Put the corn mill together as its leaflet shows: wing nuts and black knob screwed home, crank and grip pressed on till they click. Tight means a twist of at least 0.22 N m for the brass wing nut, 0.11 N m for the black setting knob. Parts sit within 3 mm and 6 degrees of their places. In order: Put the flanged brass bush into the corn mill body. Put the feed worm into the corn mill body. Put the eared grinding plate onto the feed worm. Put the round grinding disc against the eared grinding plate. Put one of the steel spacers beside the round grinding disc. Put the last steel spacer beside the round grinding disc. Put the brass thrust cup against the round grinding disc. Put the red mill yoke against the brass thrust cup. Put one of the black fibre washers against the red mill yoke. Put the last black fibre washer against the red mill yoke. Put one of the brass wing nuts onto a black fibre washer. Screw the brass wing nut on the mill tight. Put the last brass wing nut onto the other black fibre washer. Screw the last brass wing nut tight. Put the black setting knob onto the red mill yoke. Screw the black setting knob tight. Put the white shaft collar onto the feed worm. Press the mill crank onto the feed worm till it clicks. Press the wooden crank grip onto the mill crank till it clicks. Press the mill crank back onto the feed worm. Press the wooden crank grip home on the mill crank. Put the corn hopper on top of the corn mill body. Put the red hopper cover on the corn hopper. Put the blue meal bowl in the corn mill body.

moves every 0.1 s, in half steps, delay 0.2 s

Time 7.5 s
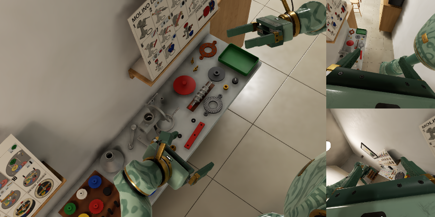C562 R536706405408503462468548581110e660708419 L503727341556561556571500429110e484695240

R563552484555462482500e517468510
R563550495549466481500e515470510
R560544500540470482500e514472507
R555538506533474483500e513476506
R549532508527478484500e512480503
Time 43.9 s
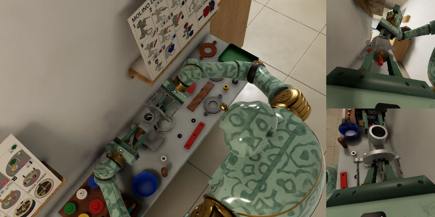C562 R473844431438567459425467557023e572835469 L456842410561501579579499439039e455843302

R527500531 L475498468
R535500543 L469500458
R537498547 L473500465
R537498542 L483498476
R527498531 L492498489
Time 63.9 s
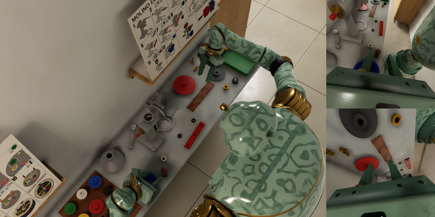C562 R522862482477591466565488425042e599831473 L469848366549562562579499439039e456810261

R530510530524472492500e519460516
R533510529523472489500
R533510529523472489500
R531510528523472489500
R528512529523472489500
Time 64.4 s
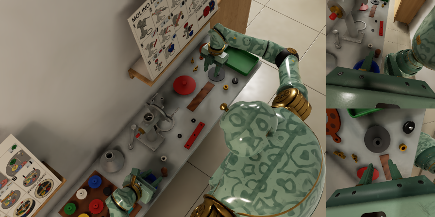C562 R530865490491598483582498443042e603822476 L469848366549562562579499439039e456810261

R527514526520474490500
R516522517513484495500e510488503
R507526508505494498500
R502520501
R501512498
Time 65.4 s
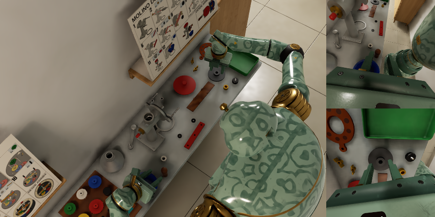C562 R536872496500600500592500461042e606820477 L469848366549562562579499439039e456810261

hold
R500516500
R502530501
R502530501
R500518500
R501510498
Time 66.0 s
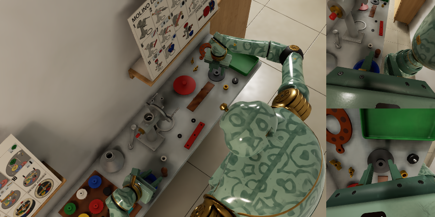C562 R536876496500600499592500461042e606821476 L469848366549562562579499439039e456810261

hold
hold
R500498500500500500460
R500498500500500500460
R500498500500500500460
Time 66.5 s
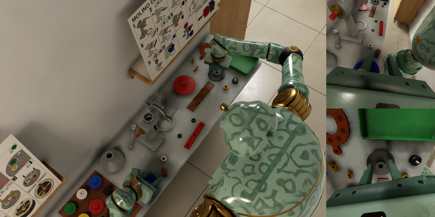C562 R536878496500600500592500461040e606822476 L469848366549562562579499439039e456810261

hold
hold
hold
R500486500
R501470498
R499452493498498504500
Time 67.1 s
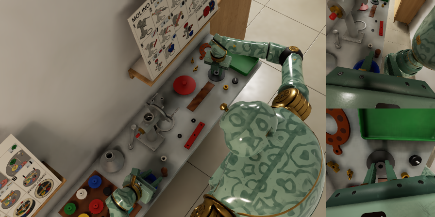C562 R536878496500600499592499461025e606822476 L469848366549562562579499439039e456810261

R495442487495494506500
R491450473489488513500
R486464460484482519500
R483472452481480522500
R480474448480478524500
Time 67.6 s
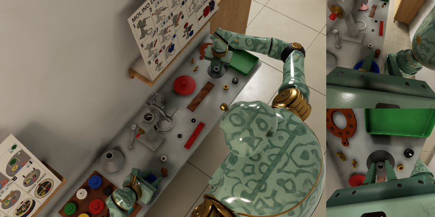C562 R535867493495600495594503465025e608818477 L469848366549562562579499439039e456810261

R480474448480478524500
R482472449480478524500
R483472447480478524500
R483472447480480524500
R483472447481480526500
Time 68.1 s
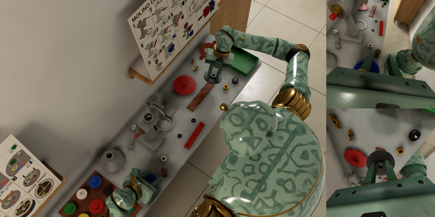C562 R530860480478594475597518482025e612819475 L469848366549562562579499439039e456810261

R483472447482480529500
R482472449482480529500
R481472453483482530500
R474476457485484531500e495534487
R467480462485484531500
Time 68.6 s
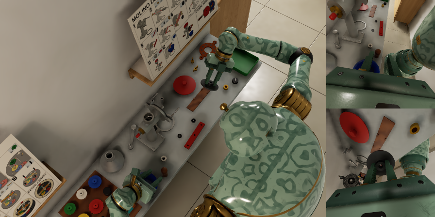C562 R526853466463580453592539495025e615822473 L469848366549562562579499439039e456810261

R459484469485486531500
R453486477487486532500
R450488480488488534500
R449488482488490534500
R449490482488492534500
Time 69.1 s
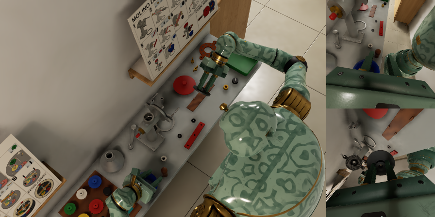C562 R516848456451561437577563501025e610832470 L469848366549562562579499439039e456810261

R449490482490492535500
R449490482489494537500
R451488483489494537500
R450488485489494537500
R448488484490496535500
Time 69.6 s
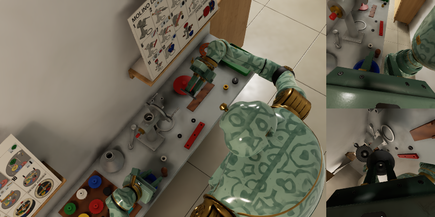C562 R500845451440533427550586498025e597845464 L469848366549562562579499439039e456810261

R449488482490496535500
R451488481490496535500
R454492476493496528500
R457494468495498520500e456520472
R468494469e467516475
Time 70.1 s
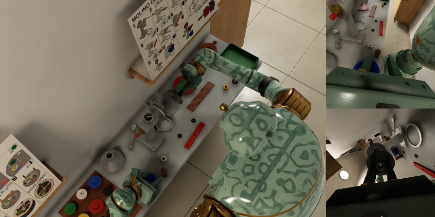C562 R486843446438505422520597490025e584852457 L469848366549562562579499439039e456810261

R481498475
R491498487
R496498494
R499498497
R501498498499500502500
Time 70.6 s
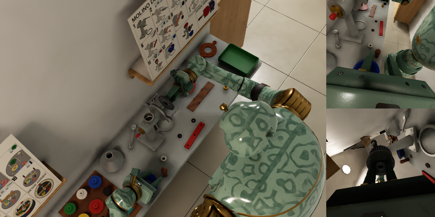C562 R480842440438500421515598489025e579854453 L469848366549562562579499439039e456810261

hold
hold
R497498496
R495500493500498500500
R494500490
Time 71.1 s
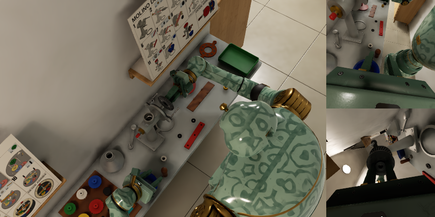C562 R480842440438500421514598489025e579854453 L469848366549562562579499439039e456810261

R493498488500498500500
R494496488
R495498491
R496498494
R496498494
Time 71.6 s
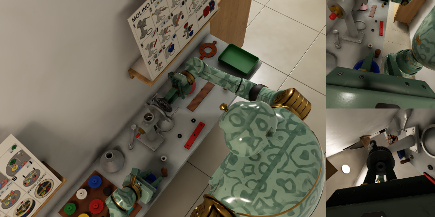C562 R478842437440500420514598489025e577854452 L469848366549562562579499439039e456810261

hold
hold
hold
R495498491
R488498483
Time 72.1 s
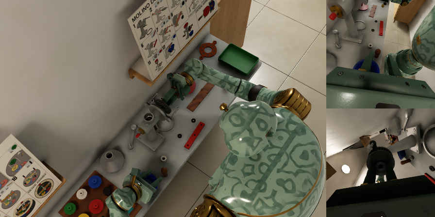C562 R477842436439500420514598489025e576854452 L469848366549562562579499439039e456810261

R485498480
R486498482
R491498487
R494498490
hold
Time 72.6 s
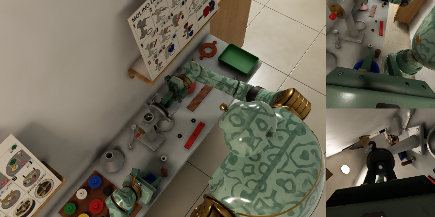C562 R474842432440500420514598489025e574855450 L469848366549562562579499439039e456810261

hold
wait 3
R502500501500500500512
hold
hold
hold
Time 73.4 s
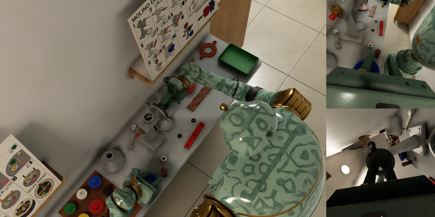C562 R473842431440500420514598489033e574855450 L469848366549562562579499439039e456810261

R502498501
R507498508
R515498516
R525500530
R536500542
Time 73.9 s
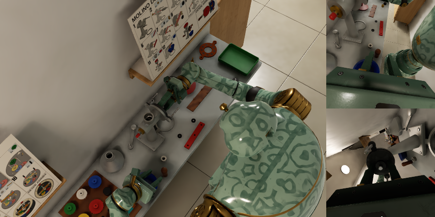C562 R474842432440500420514598489037e574855451 L469848366549562562579499439039e456810261

R538498545
R534496541
R524498529
R515500519
R507500508
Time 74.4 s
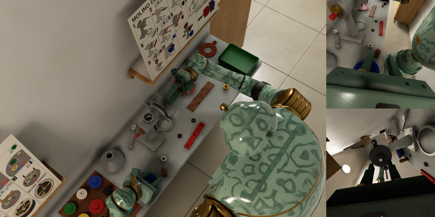C562 R482842442439500420514598489037e580852455 L469848366549562562579499439039e456810261

hold
hold
hold
R498506504513502500500
R497512507529506500500
R497514507535506501500e508490511
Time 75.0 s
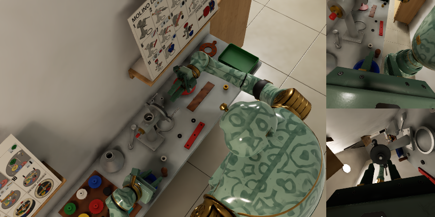C562 R484842445439501420515598490037e582851457 L469848366549562562579499439039e456810261

R497514507538506500500
R495516511538508500500
R495516511538508500500
R495516511538506500500
R495516511538504499500
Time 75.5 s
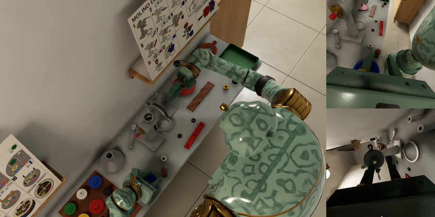C562 R483846447435523428514597519037e584849460 L469848366549562562579499439039e456810261

R496514509537504498500
R497514510537504498497
R497516512538502496500
R496514513538500496496
R497514512538498494500
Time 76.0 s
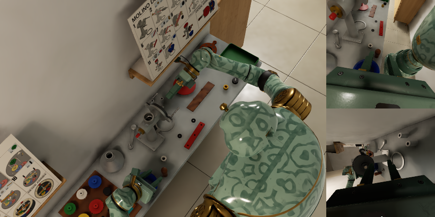C562 R481851450432549445516583553034e586843465 L469848366549562562579499439039e456810261

R498514513538498494500
R498514513537498493500
R498514513537496491500
R498512513536496491500e483482512
R499512511536496491497
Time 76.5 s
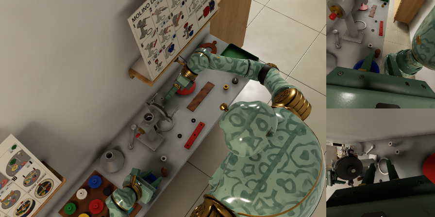C562 R480855453436566462518561577032e585839469 L469848366549562562579499439039e456810261

R499512511535494488500
R498512513536494486500
R498512513536492486500
R499512511536492486500
R499512511533494487500
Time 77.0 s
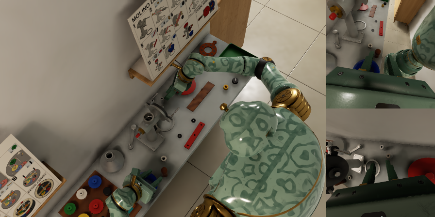C562 R479859457445583487517527595029e579831473 L469848366549562562579499439039e456810261

R497514512530494488500
R491520509520496492500
R488524506e484490501
R491520500e492492503
R496508500500500500500e496498500
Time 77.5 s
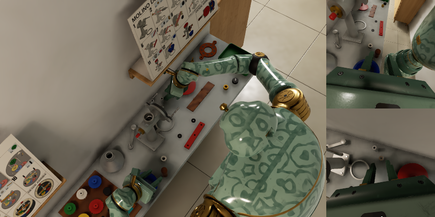C562 R478864460454589505513501599029e573827474 L469848366549562562579499439039e456810261

hold
R500500500
hold
hold
hold
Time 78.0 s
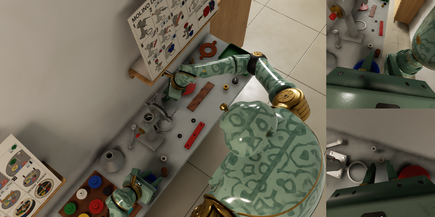C562 R477866460454589505513501599029e572827474 L469848366549562562579499439039e456810261

R497510501
R492524503
R485534504
R483538503
R484530501
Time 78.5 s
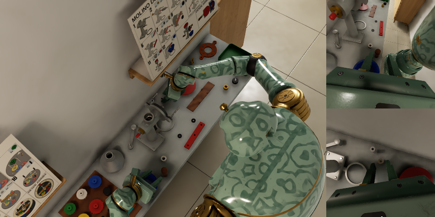C562 R475871461454589505513501599029e571829472 L469848366549562562579499439039e456810261

R490518502
R496508500
hold
hold
R502498501500500500471
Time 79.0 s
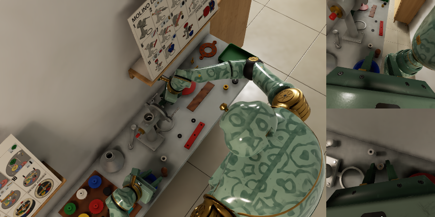C562 R472876461454589505513501599029e569831471 L469848366549562562579499439039e456810261

hold
hold
hold
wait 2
R502486496
R504472495
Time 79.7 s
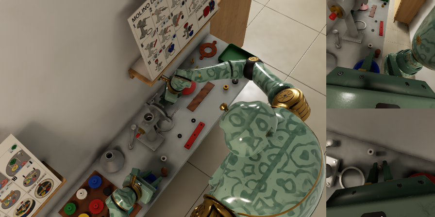C562 R472876461454589505513501599014e569831471 L469848366549562562579499439039e456810261

R510456494499502502500
R513446491495504506500
R515456487487506514500
R518472486478508518500
R519480489476510522500
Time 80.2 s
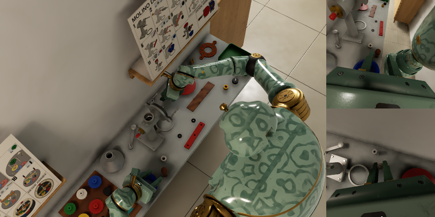C562 R475866460451587504515504599014e571828473 L469848366549562562579499439039e456810261

R519480489475512524500
R521482488473512525500
R521482488473510525500
R519482487473510525500
R519482487473510525500
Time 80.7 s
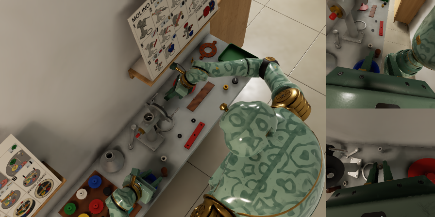C562 R480861456434575490522531592014e585834472 L469848366549562562579499439039e456810261

R521482488472508522500
R521482488470508521500
R521480488470506521500
R522480486470504521500
R521480488468504520500
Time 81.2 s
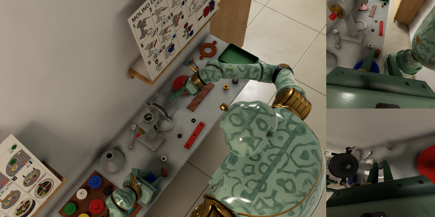C562 R486855453418553477519562576014e602841466 L469848366549562562579499439039e456810261

R521480488468504520500
R522480486468502520500
R522480486467500517500
R522480486467498517500
R521480488467498517500
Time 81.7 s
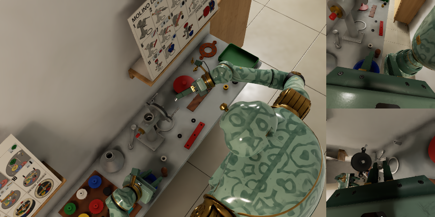C562 R492850450410530467508584553014e612845458 L469848366549562562579499439039e456810261

R524480487467496517500
R526480488467496517500
R526480488465496517500e507536448
R522480486465494517500e502534450
R508484479473496514500e494526462
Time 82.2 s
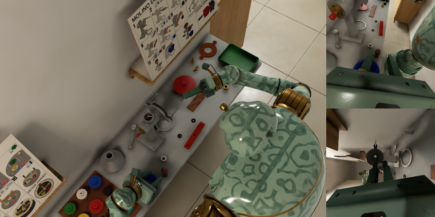C562 R498845447409507460495596528014e617850450 L469848366549562562579499439039e456810261

R493488472482498509500e489522472
R487494472491498505500
R485498475
R490498484
R495498493
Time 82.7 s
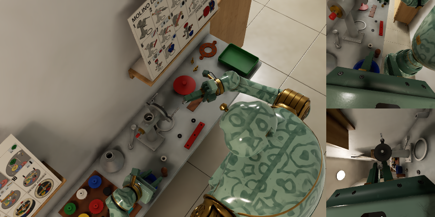C562 R497842441410491458486599510014e615858441 L469848366549562562579499439039e456810261

R499500497
hold
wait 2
R497500496
R494498495
R493498492
